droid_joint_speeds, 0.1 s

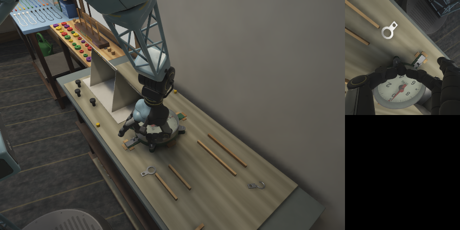R joints 48 48 40 123 -46 33 -99, 549 -97 95, -8 13 -99, -56 81 16, 18, tips 0 -24 159, 30 96 176, 0 18 161, -30 96 176. Torso joints 633. Camera 268 -573 722, 46 56 -69, 78 -63 1

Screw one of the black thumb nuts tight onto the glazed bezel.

[0.08, 0.04, -0.01, -0.05, -0.01, 0.03, -0.10, 0.98, 0.000, 0.000, 0.000, 0.000, 0.000, 0.000, 0.000, 0.000, 0.000, 0.000, 0.000, 0.000, 0.000]
